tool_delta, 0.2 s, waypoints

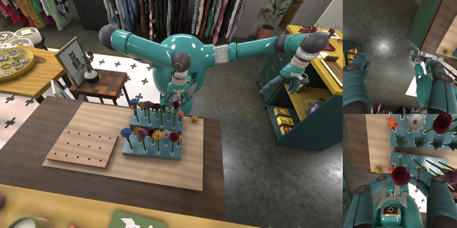R 52 570 500, 0 100 0, -100 0 -4, 33, tips 0 -24 145, 12 26 146, -12 25 146. L 527 500 546, 0 100 0, -100 0 -9, 126, tips 0 75 145, 12 -74 147, -12 -74 147. Base. Camera 823, 4 79 61, 100 -5 0

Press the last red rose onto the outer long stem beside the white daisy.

R502500513500500500485t500510497i500491498m500493498 L500500500 B500500500
